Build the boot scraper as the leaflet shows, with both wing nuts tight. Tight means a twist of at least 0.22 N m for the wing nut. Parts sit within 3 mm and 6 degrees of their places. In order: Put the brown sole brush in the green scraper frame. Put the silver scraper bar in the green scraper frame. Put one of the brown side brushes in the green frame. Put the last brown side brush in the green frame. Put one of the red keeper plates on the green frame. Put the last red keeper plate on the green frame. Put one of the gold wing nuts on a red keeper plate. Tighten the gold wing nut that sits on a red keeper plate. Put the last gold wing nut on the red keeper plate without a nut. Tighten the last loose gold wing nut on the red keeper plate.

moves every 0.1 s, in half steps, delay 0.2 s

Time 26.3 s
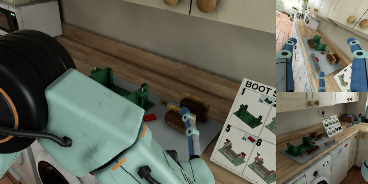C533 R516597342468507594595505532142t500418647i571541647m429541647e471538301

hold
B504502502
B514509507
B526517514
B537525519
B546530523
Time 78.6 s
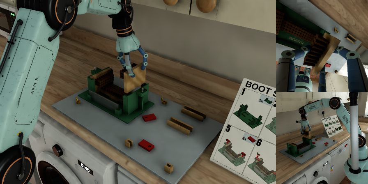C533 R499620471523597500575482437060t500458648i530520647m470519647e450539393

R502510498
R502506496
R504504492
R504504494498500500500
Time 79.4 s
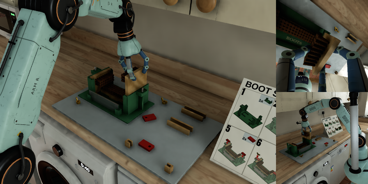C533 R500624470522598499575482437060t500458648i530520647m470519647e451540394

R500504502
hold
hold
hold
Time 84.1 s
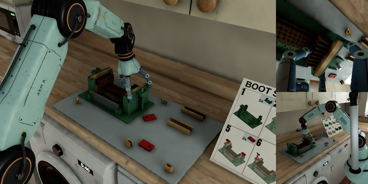C533 R499645472521598497576482437101t500465647i559537648m439537647e454547400

Rt500502496
R504502496t500500497m501498500
Rt500497500i501500500m499499500
Rt500484504i505502500m496502500
Rt500471505i509504499m492504500
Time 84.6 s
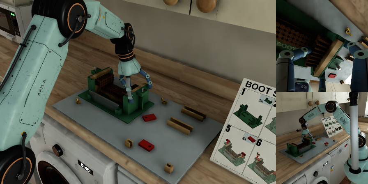C533 R499645471521598497576482437102t500461645i559536648m440535647e454547400

Rt500463501i510504499m491505500
Rm493503500
Rt500487498
Rt500493498
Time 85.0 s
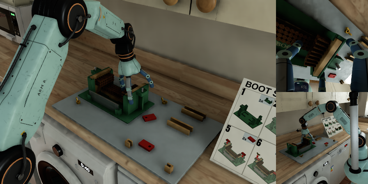C533 R499645471521598497576482437142t500424648i570541647m430541647e454547400

Rt500496499
Rt500502500i497498500m503498500
R500484500t500513500i489494500m511494500
R500464500
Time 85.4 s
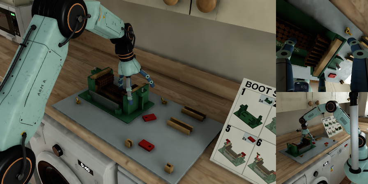C533 R499645471521598497576482437142t500418647i570540647m430540647e454547400

R500446500t500509499i491495499m509495499
R500436500502500500500t500506500i490494500m509495500
R506450492516510496500t500505500i490494500m510494500
R516472482534522494500t500505500i489494500m510494500
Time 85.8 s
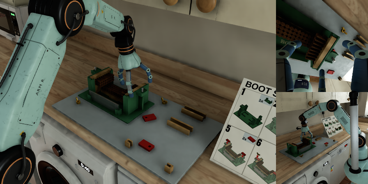C533 R499634471521598497576482437116t500433647i557533646m443533647e453544397

R524492472548536494500t500507500i490494500m510494500
R530504468554544498500t500508500i490494500m510494500
R540512460556558508500t500508500i490494498m510494499
R548520454556572520500t500508500i490494494m510494495
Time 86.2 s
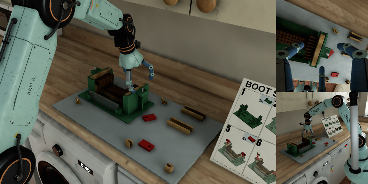C533 R504631467528593522558503418091t500441647i544525647m455526647e450534384

R550530450538578532500t500509500i490494490m510494491
R550542448518580544500t500509500i490495489m511494488
R540552460496566544500t500511495i496498494m504498494
R528562470480552540500t500512491i497498496m503498495
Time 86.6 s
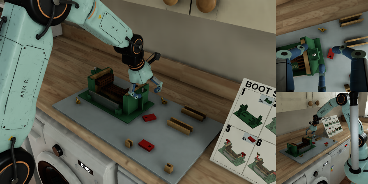C533 R514637456525591534501535406063t500452647i530517637m469517638e453532378

R510564482468534534500t500512488i499499498
R496566490464520528500t500509494i497498498m503499498
R486558496468506518500t500507501i492495496m508495496
R482546498476498510500t500497504i500501500m500500499
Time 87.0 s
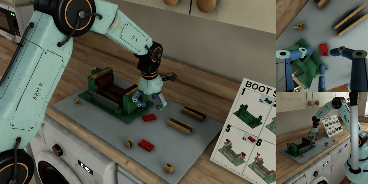C533 R517650451508599514468516406049t500466636i527516633m472516633e462539385

R484526500486496506500t500499497i502502501m498501500
R492510500
hold
Rt500501498i501500500
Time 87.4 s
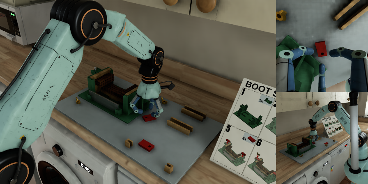C533 R514658450501600499468499405046t500468635i526516633m473515632e467548394

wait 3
R500512500
R500524502
R502530502
R502530500
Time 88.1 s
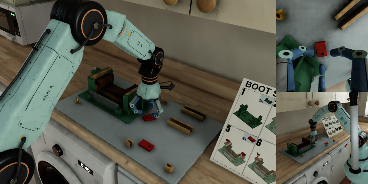C533 R514660450501600499468499405046t500469633i527516633m473515632e467549395

R500524500
R498518500
R498514502
hold
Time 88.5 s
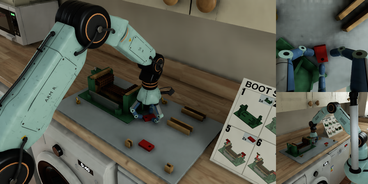C533 R514665450500600500468500405046t500469633i527516633m473515632e469551396

R496502502
hold
Rt500504500i496498501m504498501
hold
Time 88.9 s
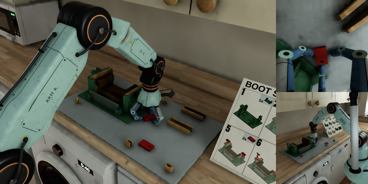C533 R514666450500600500468500405046t500469633i527515632m473515632e469551396

Ri496498500m504498500
Rt500506500i495497500m505497500
Rt500503499i498499499m503498499
Rt500503498i496498498m504498498
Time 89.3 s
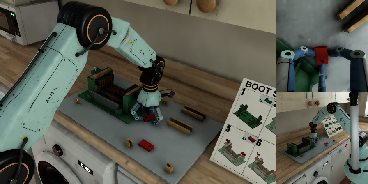C533 R514666450500600500468500405038t500473633i523513633m476514633e469551396

Rm503498497
Rt500503499i496497498m504498498
hold
hold
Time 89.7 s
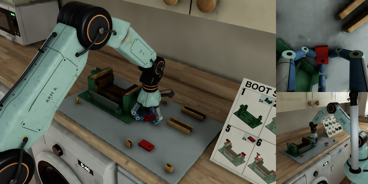C533 R514666450499600500468500405034t500475632i522513632m479512632e469551396

R502482504500498496500i496497498
R508460504504496494500
R518430506510488490500
R528408506516476486500
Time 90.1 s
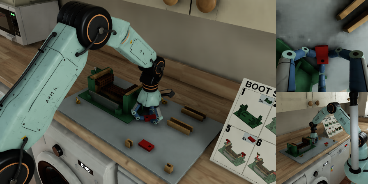C533 R515664451500600501469501405033t500475633i522513632m479512632e468549394

R520398512518450478500
R504402518514424472500
R488422522506408470500
R480450520496406472500
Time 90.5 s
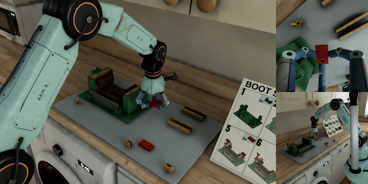C533 R519644453511598514498515401033t500475633i522513632m480511632e461539385

R476470522488404476500
R474480522482406480500
R472488524478404486500t500503498i496496497m502500499
R472494526474404492500
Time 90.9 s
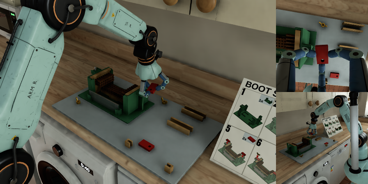C533 R515634458517597520565505424033t500475633i522513632m480511632e456536383

R474498528472404500500
R476500526468406506500
R480508522472426510500
R486516516480448512500
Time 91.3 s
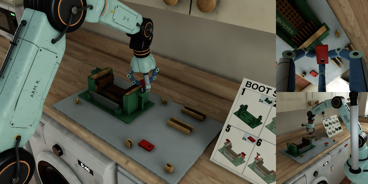C533 R509633463509599510599493486033t500475632i522513632m480512632e458541390

R492512508490472508500
hold
hold
R500500498
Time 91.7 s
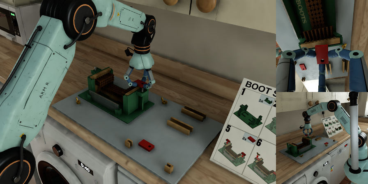C533 R506635466501600499598499520033t500475632i522513632m480512631e461546396

Rm501500500
hold
hold
R502500498504490506500
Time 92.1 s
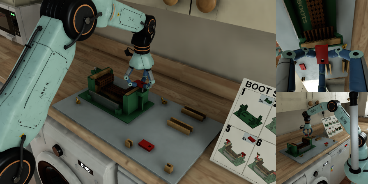C533 R506635466501600499598499519033t500475632i522513632m480512632e461546396

R504502496506480510500
R504504496504486508500
R502506498
R498508500
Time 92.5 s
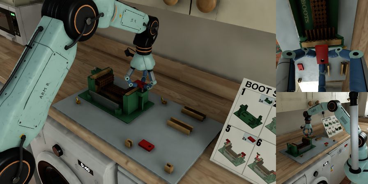C533 R507636465497600501596503528033t500475632i522513632m480512632e462546395

R498508500
R500508500
R502508500
R500510500
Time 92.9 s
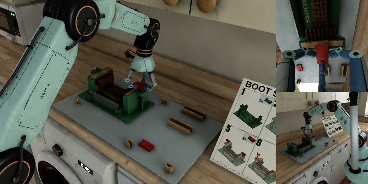C533 R507638465496600502596504528033t500475632i522513632m480512632e462547395

R500512500
R500512500
R500510500
hold
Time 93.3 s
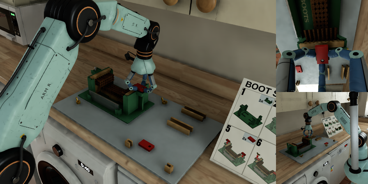C533 R507640465496600502596504528033t500475632i522513632m480512632e463547396

R500502500
R500502500
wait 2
R500500500500496500500
hold
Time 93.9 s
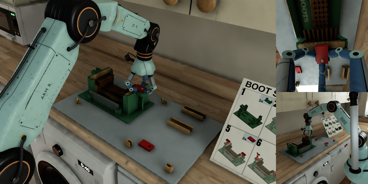C533 R507641465496600502596504528033t500475632i522513632m480512632e463547396

R500502500500496500500
hold
R498504500500500500500
hold
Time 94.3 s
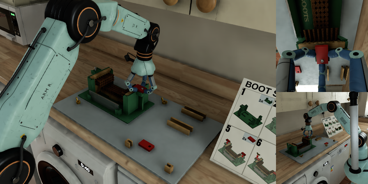C533 R507641465496600502595503531033t500475632i521513632m480512632e463547396

Ri497495498m501500500
hold
hold
R500502500t500502499i498497499m501500500
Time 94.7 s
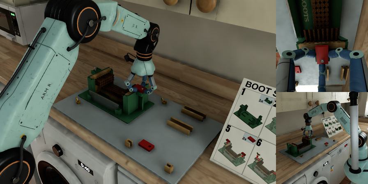C533 R507641465496600502595503530033t500475632i521513631m479512632e463547396

Rt500500499i499500500m500500499
Rt500498500i502501500m498501500
Rt500495500i504502500m496502500
R500500500t500493501i506503502m494503500
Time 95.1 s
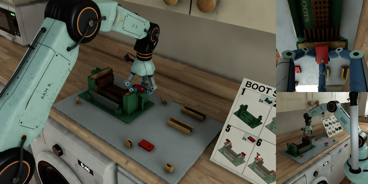C533 R507641465496600502595503530034t500475632i521513631m479513632e463547396

Rt500494502i507503503
Rt500497500i507503503
hold
Rt500501500i500500499m499500501
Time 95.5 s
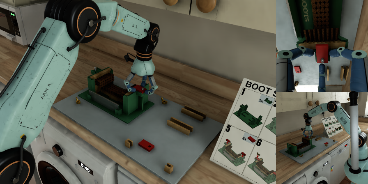C533 R507641465496600502595503530047t500468633i528516633m473515632e463547396

Ri498499499
R500498500
R500482498502500498500
R500464496506502494500
R500464488518508486500
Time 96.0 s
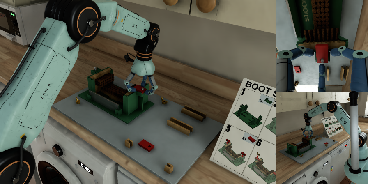C533 R507640465496600502595503530047t500469633i528516633m472516633e462547395

R502474478532512476500
R502482468538516472500
R504486464540520474500
R506490452540526476500
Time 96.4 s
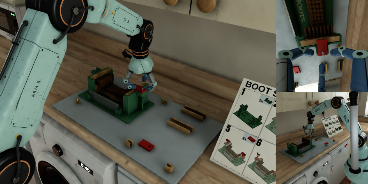C533 R507633462513597521596483521047t500469633i528516633m472516633e454535383

R510494438540534480500
R514506412532546496500
R516520392520556514500
R512542388510558524500
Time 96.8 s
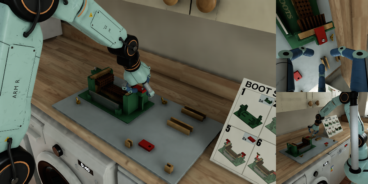C533 R509632451531586540595468495047t500469633i528516633m472516633e447528371

R506560394500552528500
R502572404488546532500
R502574418480538534500
R502566436472530536500
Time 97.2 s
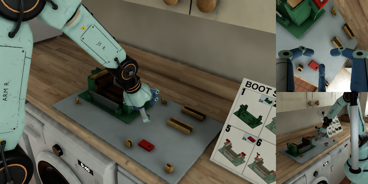C533 R511642428531589533588486456047t500469633i528516633m472516633e445525363

R502552456468522536500
R500542470470516532500
R500534478474512528500
R500520488484506516500
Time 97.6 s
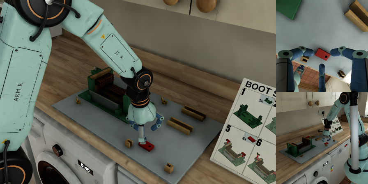C533 R510656413508599507579498438047t500469633i528516633m472516633e457531371

R500506496494502506500
hold
R500500500
hold
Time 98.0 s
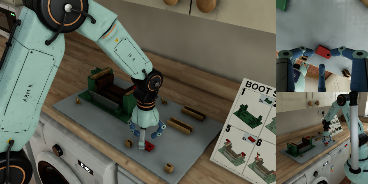C533 R510659412500600500577500436047t500469633i528516633m472516633e461533374

hold
hold
R504510500
R506520502498498498500
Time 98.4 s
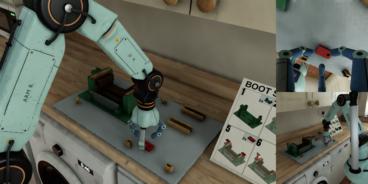C533 R510659412500600500577500436047t500469633i528516633m472516633e461533374

R506528502
R502530500
R500526500
R500516500
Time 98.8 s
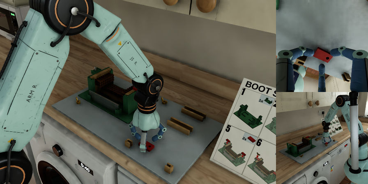C533 R511664412501600499577499437047t500469633i528516633m472516633e464536377

R500508500
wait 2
Rt500503500i496498500m505498500
hold
Ri496498500
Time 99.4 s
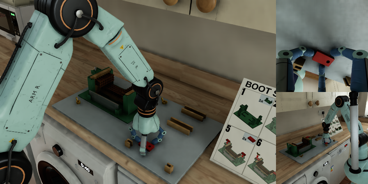C533 R511666412501600499577499437047t500469633i528516633m473515633e465537377

Rt500506500i496497500m504498500
Ri496497500
Rt500502499i498499499m502499499
Rt500501499i497499498m503498498
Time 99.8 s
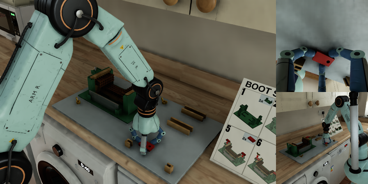C533 R511666412501600499577499437038t500473632i523513633m477513632e465537377

hold
Rt500502499i496498498m504498498
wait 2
R496480504504496496500t500502500
R492458512510488490500
